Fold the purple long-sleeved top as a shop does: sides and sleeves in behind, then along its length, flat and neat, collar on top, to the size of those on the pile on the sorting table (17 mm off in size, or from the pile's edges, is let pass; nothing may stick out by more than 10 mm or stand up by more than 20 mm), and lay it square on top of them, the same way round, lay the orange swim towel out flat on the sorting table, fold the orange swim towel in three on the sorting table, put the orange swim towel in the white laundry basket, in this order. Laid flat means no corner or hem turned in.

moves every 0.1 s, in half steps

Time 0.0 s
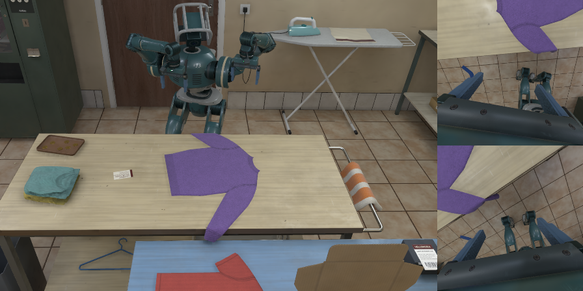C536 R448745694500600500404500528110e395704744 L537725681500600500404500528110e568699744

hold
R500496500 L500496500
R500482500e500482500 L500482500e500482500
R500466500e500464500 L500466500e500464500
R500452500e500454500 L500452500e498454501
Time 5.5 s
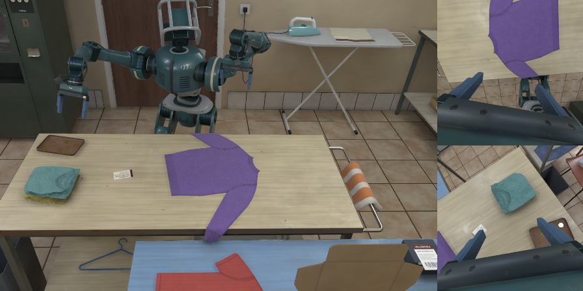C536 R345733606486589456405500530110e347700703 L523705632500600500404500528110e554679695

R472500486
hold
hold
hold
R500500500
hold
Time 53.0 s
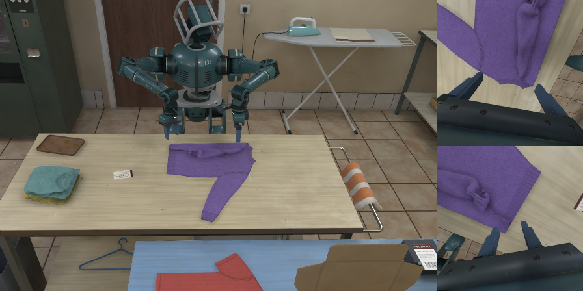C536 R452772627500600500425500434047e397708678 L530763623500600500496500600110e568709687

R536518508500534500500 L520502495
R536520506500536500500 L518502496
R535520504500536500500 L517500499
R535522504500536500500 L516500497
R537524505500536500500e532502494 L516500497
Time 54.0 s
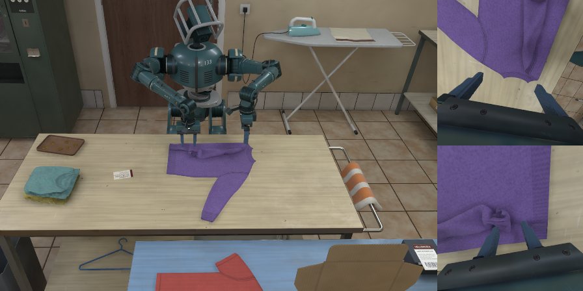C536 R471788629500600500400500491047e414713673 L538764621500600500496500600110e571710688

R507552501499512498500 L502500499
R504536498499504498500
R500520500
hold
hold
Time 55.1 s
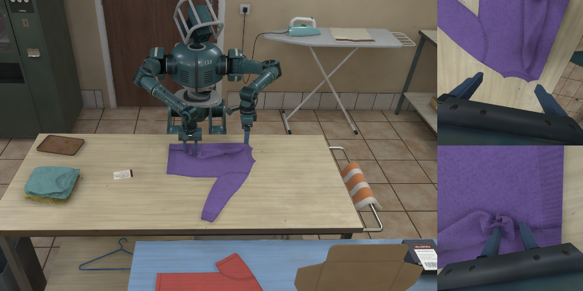C536 R473797629500600500400500496039e416717672 L538764621500600500496500600110e571710688

R505500502500500500496
R504500500
R506500499500500500496
R507502501
R504500500500500500496
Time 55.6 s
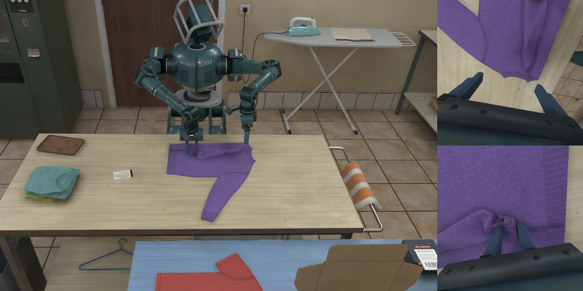C536 R474797629500600500400500496031e417718672 L538764621500600500496500600110e571710688

R504500498
R502500499500500500496
hold
R500500500500500500496
R500500500500500500492
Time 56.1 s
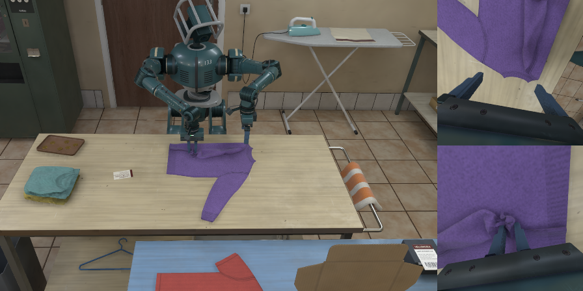C536 R475797629500600500400500496019e417718671 L538764621500600500496500600110e571710688

R500500500500500500492
R500500500500500500494
R500502500500500500496
R500502500500500500497
hold
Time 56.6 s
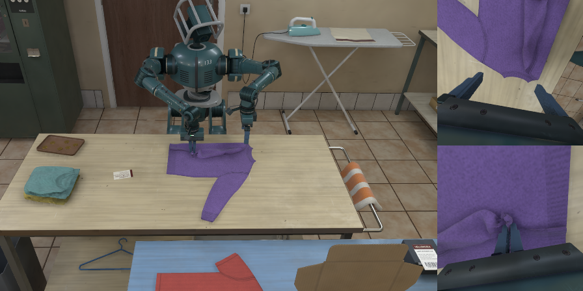C536 R475796629501600500400501496005e417718671 L538764621500600500496500600110e571710688

R498502501500500500497
hold
hold
R497492499501500506500
R496484500499500513500
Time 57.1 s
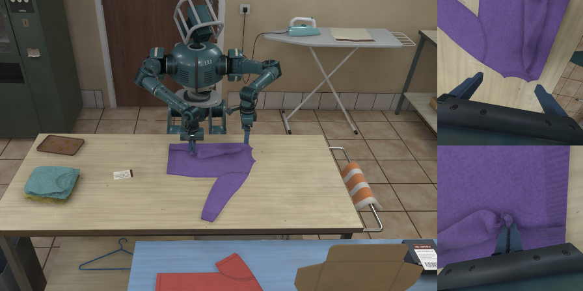C536 R475796629499600500400499496004e418718672 L538764621500600500496500600110e571710688

R496474500498500521500
R493468499498500525500
R491470500499500527500
R489480500500500529500e551486510
R487488499498500529500
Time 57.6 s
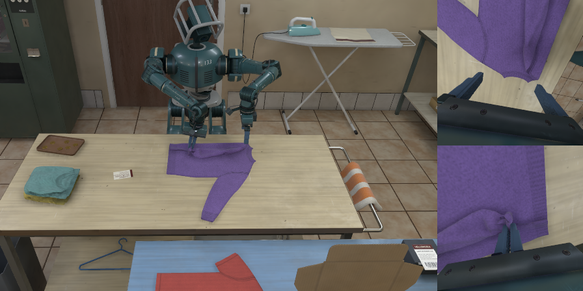C536 R473790629480598499402480496004e428714673 L538764621500600500496500600110e571710688

R484492498498500529500
R479498498500500529500e532516503
R475500498500500529500e524522500
R473502499497500528500e522520499
R471502500497500528500e522516501
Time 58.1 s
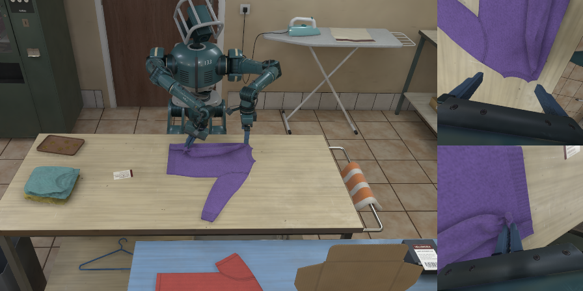C536 R467788629454589498411454497004e436717674 L538764621500600500496500600110e571710688

R473502499499500522500
R479500498499500518500
hold
hold
hold
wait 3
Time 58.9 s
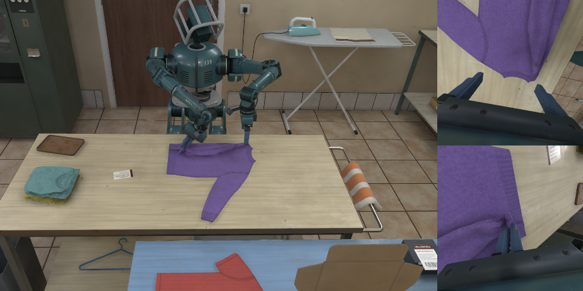C536 R463788629443582498418443497004e439718674 L538764621500600500496500600110e571711688

R502504499
R506508499
R513512499
R517514499
R516516497
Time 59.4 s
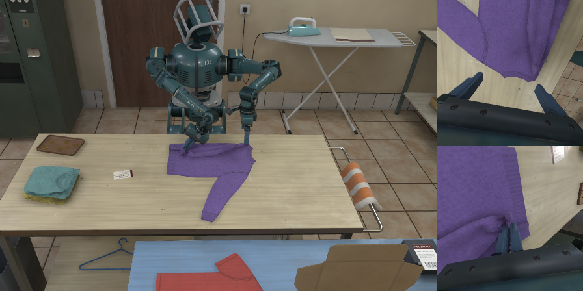C536 R466791629443582498418443497004e441721674 L538764621500600500496500600110e571711688

R514518498e513528499
R514520498e511530500
R513520499e512526501
R513516499e514522502
R508510499
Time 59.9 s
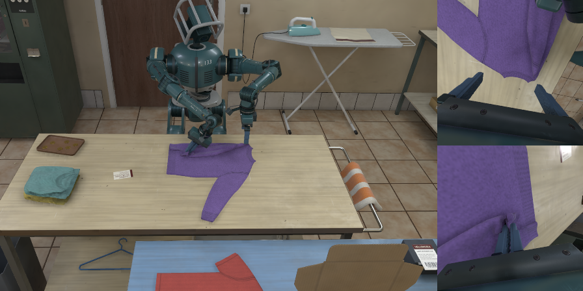C536 R469795628443582498418443497004e445728675 L538764621500600500496500600110e571711688

R504506500
R502504499
hold
hold
hold
R500502500502500499512
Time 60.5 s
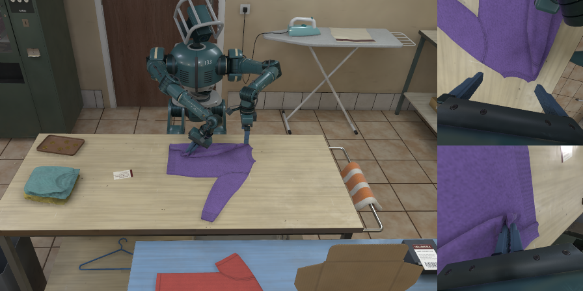C536 R469796628443582498418443497004e446729675 L538764621500600500496500600110e571710688

hold
hold
hold
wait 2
R510494502500500496518
R518482501500498491500
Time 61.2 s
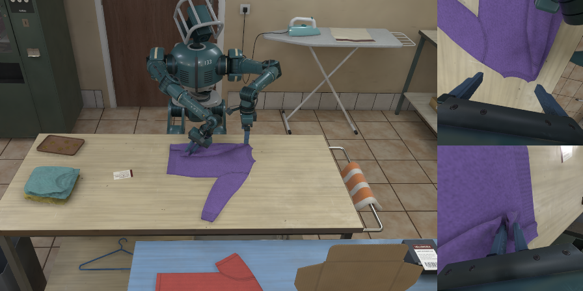C536 R470795628443582498418443497019e446728675 L538764621500600500496500600110e571710688

R520466500501496482500
R516456497503494477500
R504454494505488472500
R492462493507482471500
R479466492508480470500
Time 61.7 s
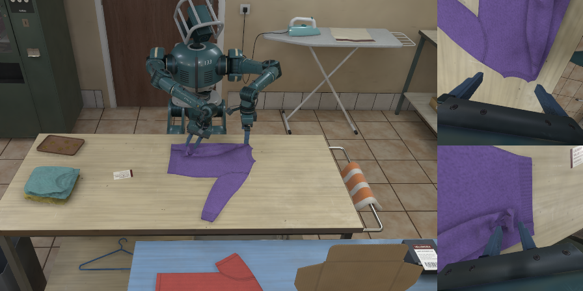C536 R472785627462592496408462488033e434719673 L538764621500600500496500600110e571710688

R474468492508480470500e419468495
R472470491507480471500
R473474493507482471500
R473478493507482471500
R474480492507480471500
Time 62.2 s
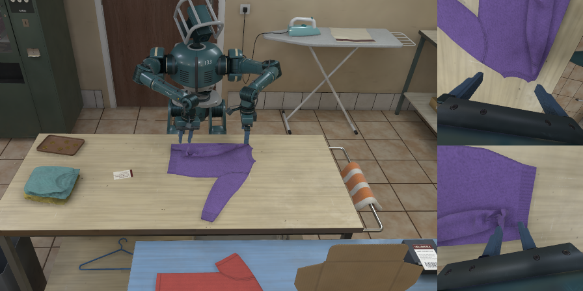C536 R465778625489599498405489469033e413714673 L538764621500600500496500600110e571710688

R479484492506474480500
R481486493503470488500
R484488494502468495500
R484488494502466499500
R481490493501464502500
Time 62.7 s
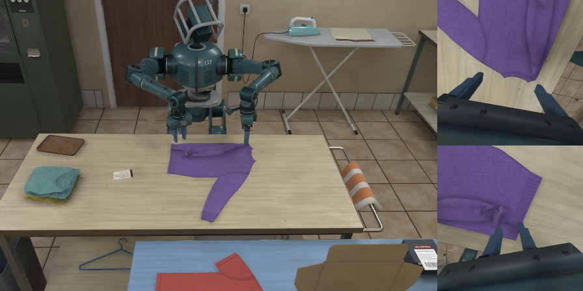C536 R460774623500600500417500445033e405716673 L538764621500600500496500600110e571710688

R481488493500464500500e491494504
R484488494500464500500e493494503
R484488494500464500500e493494503
R484492494500464500500
R484492494500464500500
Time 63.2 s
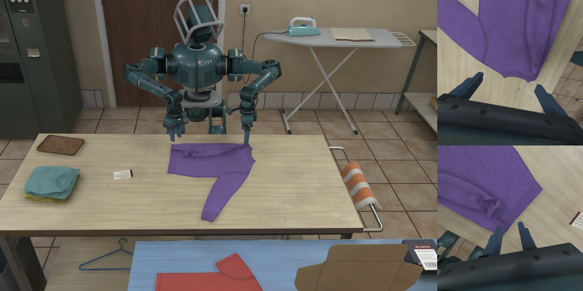C536 R456771622500600500439500420033e402715674 L538764621500600500496500600110e571711688

R487492495500464500500
R489492494500464500500
R489494494500464500500
R489494494500464500500
R490496493498464501500
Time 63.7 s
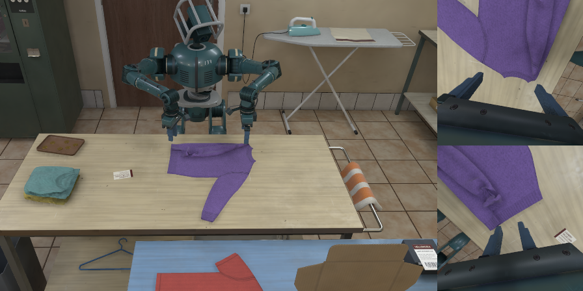C536 R452769620500600500469501405033e401716674 L538764621500600500496500600110e571711688

R491496495498466501500
R493496494500466500500
R493496494500466500500e502496499
R497500497500470500500
R499500498500478500500
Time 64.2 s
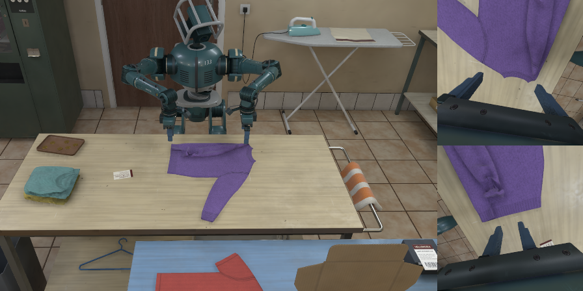C536 R451769619500600500499500400033e400716674 L538764621500600500496500600110e571710688

hold
hold
hold
R508502503500500500492
R519504507
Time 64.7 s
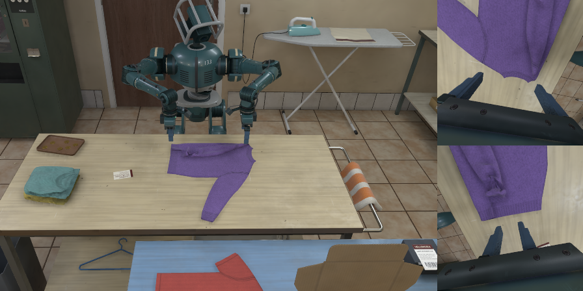C536 R452769619500600500504500400033e401716674 L538764621500600500496500600110e571710688

R531510510
R537514514
R542516514
R542516514
R542518514500500500493
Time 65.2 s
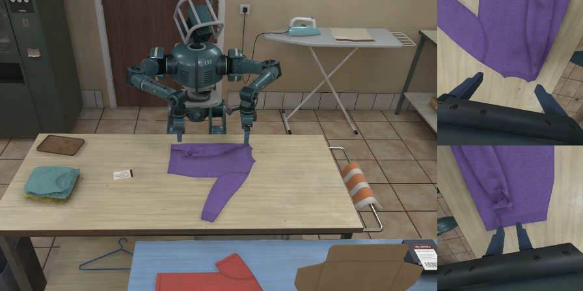C536 R462773622500600500504500400021e406718673 L538764621500600500496500600110e571710688

R539520513
R539524513e523502498
R538526511
R538524511
R535526510
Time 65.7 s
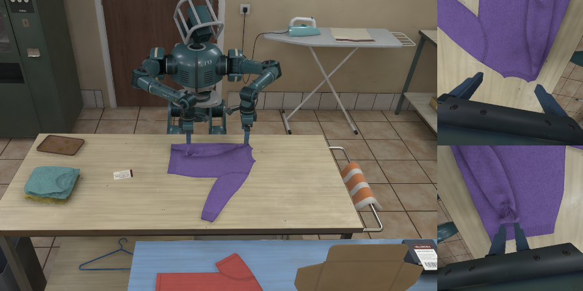C536 R472779626500600500504500400018e412719671 L538764621500600500496500600110e571711688

R535528510
R535528510
R535528510
R535530509
R532532508
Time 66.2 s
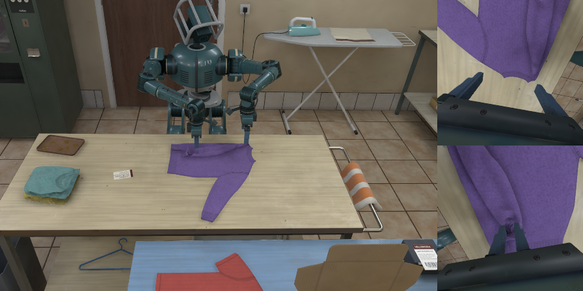C536 R481787628500600500504500400018e419724670 L538764621500600500496500600110e571711688

R525536506
R509538505
R492538501
R473530499e478504499
R462520498e469498499
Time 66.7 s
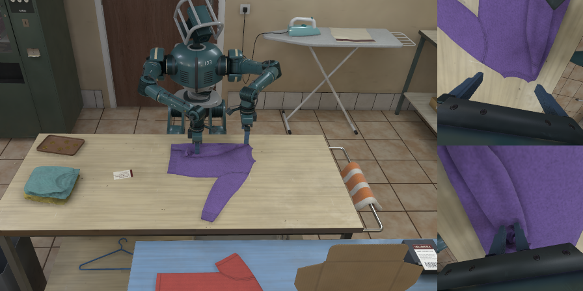C536 R480796629500600500504500400018e420728670 L538764621500600500496500600110e571711688

R456508496
R454504496
R453502497
R453500497
R453498497
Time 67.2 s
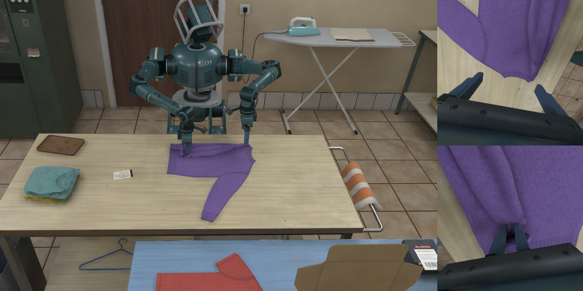C536 R469796628500600500504500400018e409728671 L538764621500600500496500600110e571711688

R454496496
R464484494
R472470491
R479462488
R482460484e495476504
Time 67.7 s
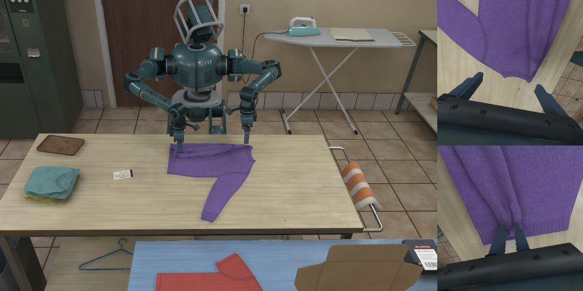C536 R460790626500600500504500400018e402725672 L538764621500600500496500600110e571711688

R484460483
R484460483
R484462483
R484460479
R486462478
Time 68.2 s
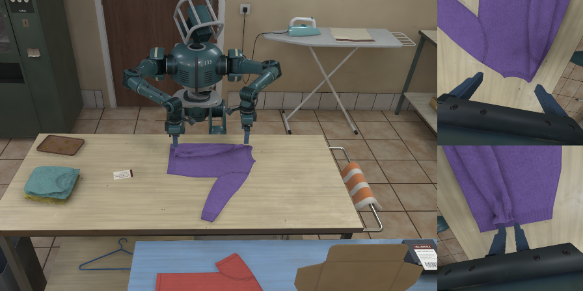C536 R456781622500600500504500400018e401721673 L538764621500600500496500600110e571711688

R486464480
R490470483
R494478487
R498488495
R499496498
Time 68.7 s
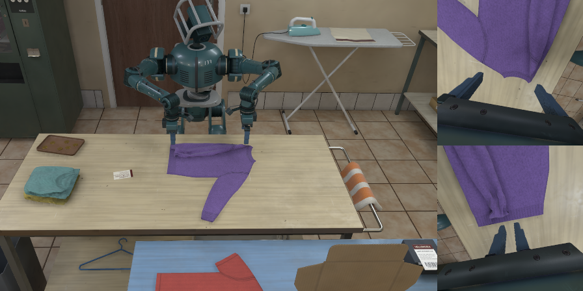C536 R453774618500600500504500400018e403718673 L538764621500600500496500600110e571711688

hold
hold
B501500499
B509503490
B524508476
B538512463
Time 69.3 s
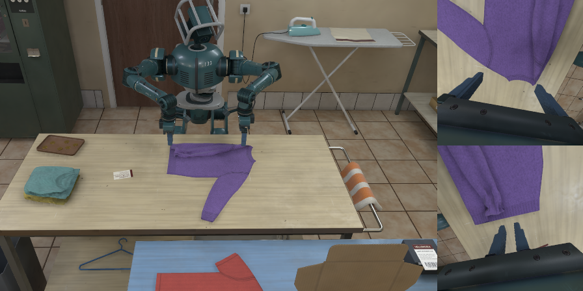C536 R449773613500600500499500400018e402718671 L534763613500600500501500600110e570711681

B543514458
B538512462
B524508475
hold
hold
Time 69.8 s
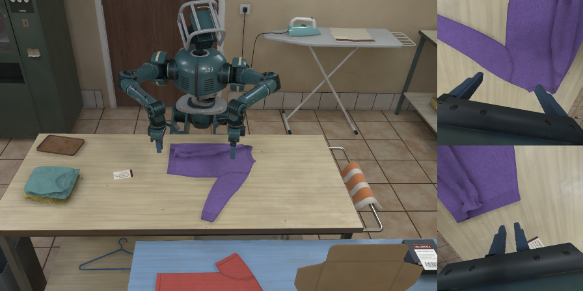C536 R440774602500600500490500401018e398719664 L524764593500600500510500599110e566711656

hold
hold
hold
hold
hold
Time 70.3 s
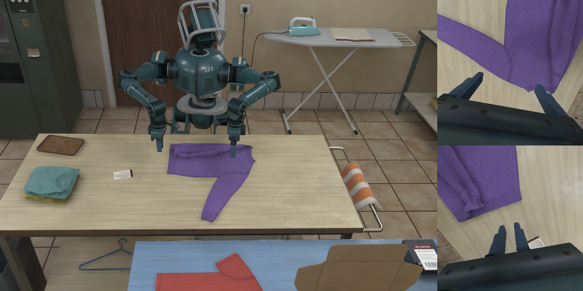C536 R440774603500600500490500400018e398719664 L525764594500600500510500600110e566711657

R509504496500498500514 L500508491500494500492
R518508492500496500500 L501520482500486500500
R530516489500494500500 L501534473500480500500
R535522486500494500500 L503540468500474500492
R535526486500492500500 L502546466500470500500
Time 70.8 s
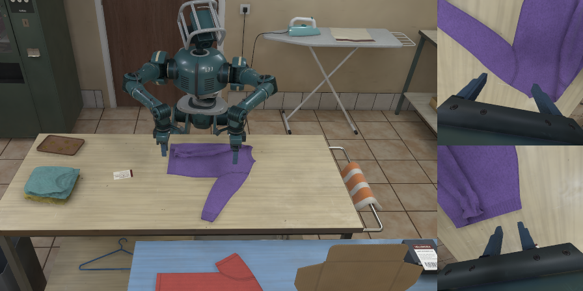C536 R445777600500600500494500400032e403721662 L525770589500600500496500600094e562714654

R532530488500492500500 L503548468498468501492
R528534489500492500500 L502550471498468501500
R524536489498492501500 L502552475500468500492
R516538493497492499500 L499552478500468500500
R509538496499492498500 L501554482500470500492e478524490
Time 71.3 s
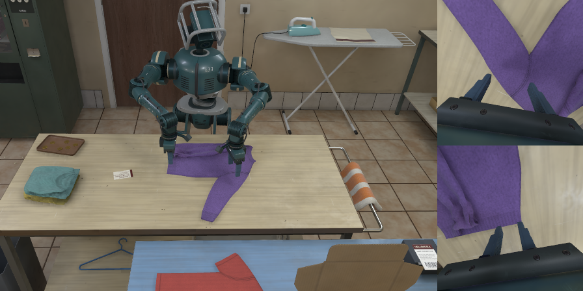C536 R452785598500600500501500400032e410726660 L525783582500600500467500594078e556722650

R504542498500494500500 L501554487498478501500
R502544499 L501554488498486501492
R502540499 L501546493500490500500
R500532500e502512499 L498534496500494500492
R498524501e500506500 L499524498
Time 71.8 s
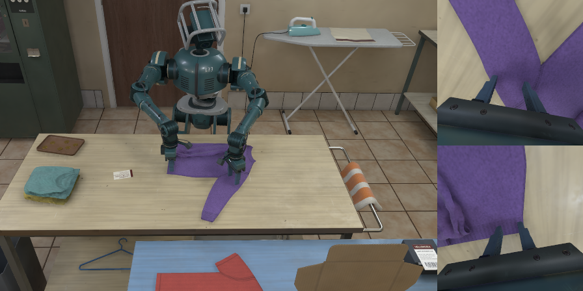C536 R453797597500600500504500400032e411732659 L525796580500600500454500589054e553729649

R500518500e502504499 L500518500500500500492
R500514500 L500514500
R500512500 L500512500499500498492
hold
L500502500500500500497
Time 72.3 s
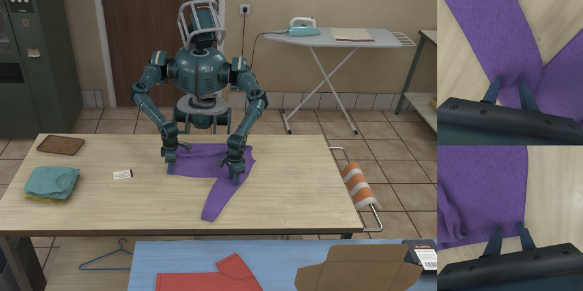C536 R453799598500600500504500400032e412732659 L525799580500600500454500589035e552730648

hold
hold
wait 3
R500502500500500500492 L502504499500500500492
hold
R499502498500500500492 L500502500500500500492
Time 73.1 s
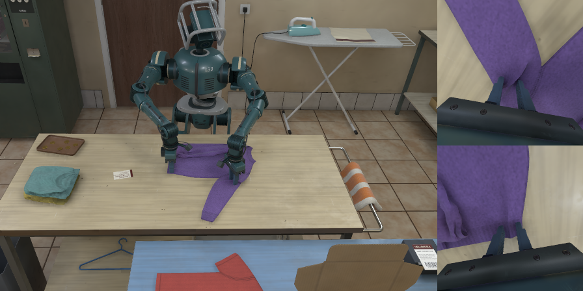C536 R453799598500600500504500400021e412733659 L525799580500600500454500589024e552731648

R499502498500500500492 L500502500500500500492
R500502500500500500492 L499502498500500500492
R500502500500500500493 L501502497500500500492
R501502497500500500495 L500504500500500500493
R501502497500500500496 L500504500500500500495
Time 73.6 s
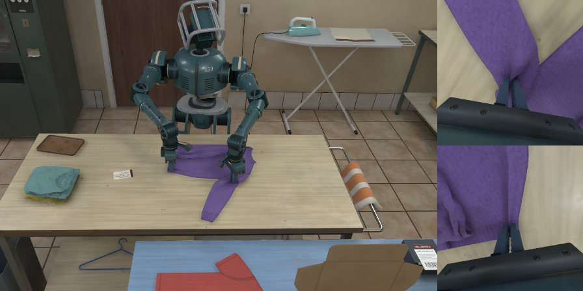C536 R453799597500600500504500400005e412733659 L525799580500600500454500589005e552731648

R500502500500500500497
L502502499500500500497
hold
hold
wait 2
R500498500497500499500 L501494502499502498500
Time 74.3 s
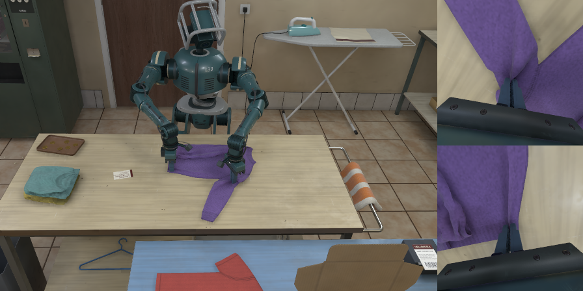C536 R453799598500600500504500400004e412733659 L525799580500600500455500589003e552731648

R500492500496500500500 L500484504497504499500
R499484503493500499500 L499470507494506501500
R500480504489500500500 L499460512494508501500
R500480504487500499500 L498458516493510499500
R501482506487500499500 L496460521493512499500e533464516
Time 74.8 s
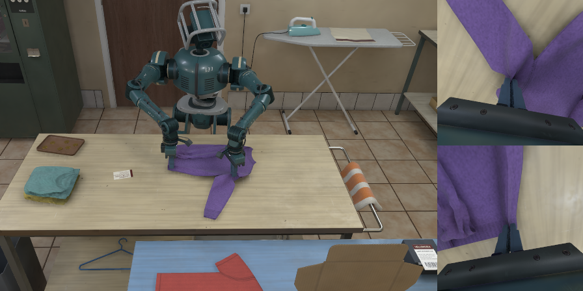C536 R453795598500600492504492400004e406729660 L525791582500600495460505591003e559725651

R498484505487500499500 L498462525490516498500e537462518
R500488509487500499500 L499464527490518498500e535464519
R500490509487500499500 L499468531492520497500
R498492510487500499500 L498472534495520498500
R498494510485500500500 L497480537492520497500
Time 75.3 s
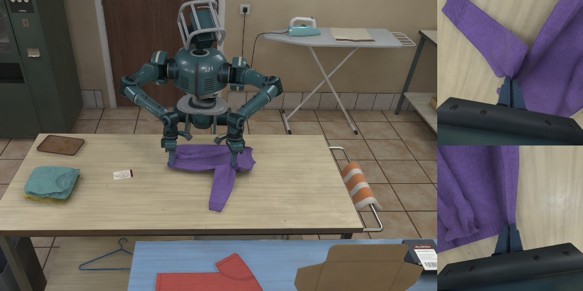C536 R452792601501598478504478402004e399726663 L525782591501599487477513596003e569716656

R498496510484500498500 L498486538492522497500
R500496511484500498500 L497492543491522495500
R500496511482500499500 L497494543491522495500
R499498512482500499500e479482512 L497496543491522495500
R499498512484500498500e483484510 L499496542493522494500
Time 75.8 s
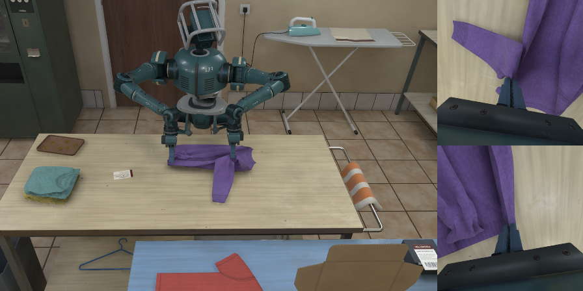C536 R452791603501594465503465407004e393722665 L524780601501598479495521598003e578713662

R500498509485500500500 L499498542493522494500
R500500509485500500500 L497500543491522495500
R500500509484500498500 L497506543490522493500
R498500510484500498500 L498512540490522493500e519494518
R498504510485500500500 L498518538492520493500
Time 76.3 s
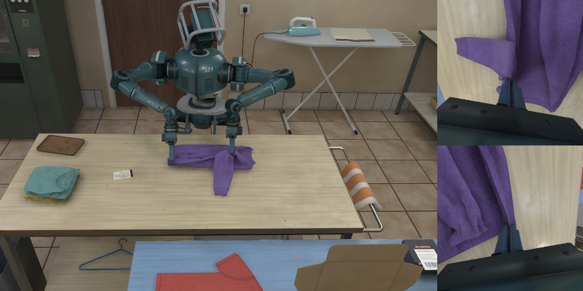C536 R452791606502587451503451413004e389721668 L523781613501595470518530594003e585712667

R501506506485500500500 L499524536492520493500
R500508504487500499500 L499530531490520493500
R500508500487500499500 L500532529490520493500
R501510493488500499500 L500536524490516493500
R501512488491500500500 L500538520490514493500
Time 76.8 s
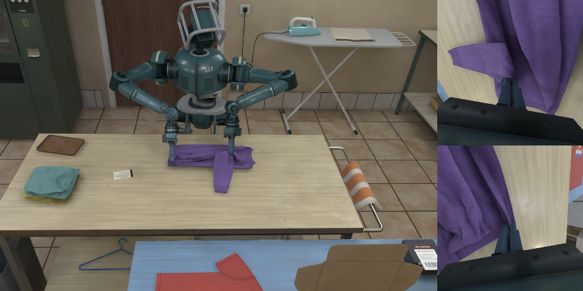C536 R452793606502581441503441419004e387723668 L523789620501592461535536587003e588714669

R501510487493500499500 L499532513491510495500
R501506488494500501500 L499522507494508496500
R499504492 L499512503
hold
hold
L500500500
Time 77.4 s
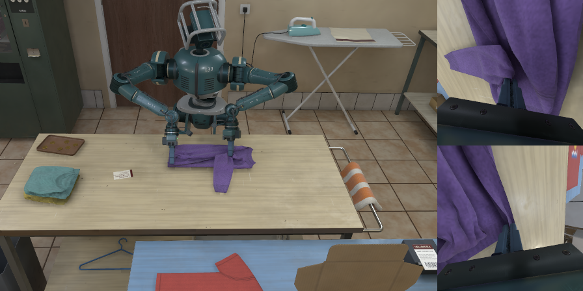C536 R452795604502579438503438421004e388725667 L523793622501591458539538584003e588717669

hold
R501500497 L501502497
R500500496 L501502493
R500502491 L501504487
R501502488 L502504484
R501502488 L500504485
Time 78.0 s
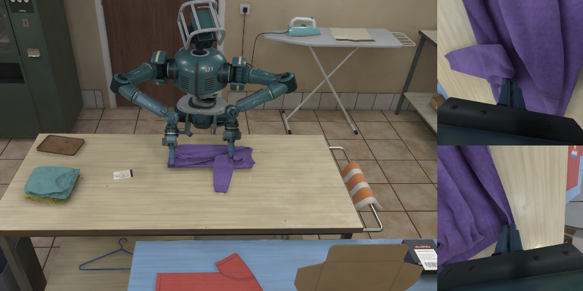C536 R452795603502579438503438421004e389725667 L523794620502591458539538584003e587717668

R501500493 L500502489
R498500496
R499500498
hold
hold
R500500500500500500512 L502500499500500500515
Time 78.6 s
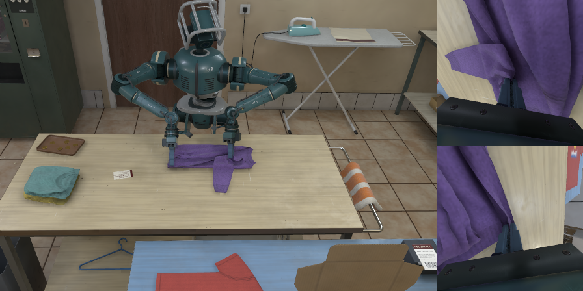C536 R453795601502579438503438421004e389725667 L523794618501591458539538584003e587717668

hold
hold
hold
hold
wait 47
R499498513506500499500 L498498510
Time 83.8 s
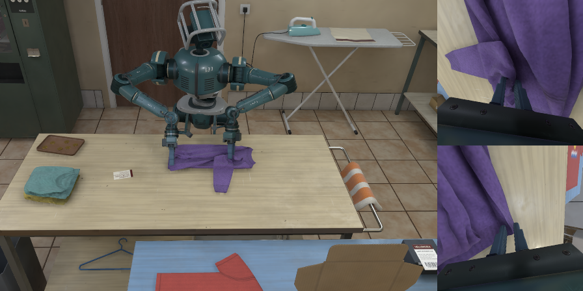C536 R453795601502579439503439421016e389725667 L523794618501591458539538584018e587717668

R499496527513500501500 L498494521502500499500e502490505
R498490538520500500500e496478506 L500484533507498501500e504484509
R497484547525500502500 L498476538512494503500
R495476548528500503500 L499466527517490503500
R493470543529500502500 L498460510520486504500
